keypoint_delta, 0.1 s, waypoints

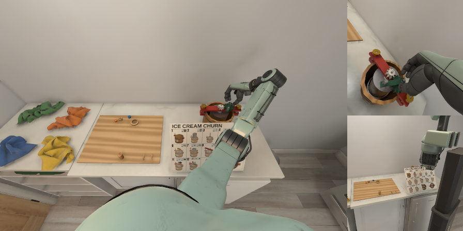R 348 547 596, -4 100 2, -39 -3 92, 27, tips 19 33 149, 31 79 150, 8 80 149, -13 51 69. Base. Head -25 49. Camera 791, 0 75 66, 100 0 0

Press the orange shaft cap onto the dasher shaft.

R464478508506501488495500512t501492500i500507500m500506500r500497508 B500500500 E505500
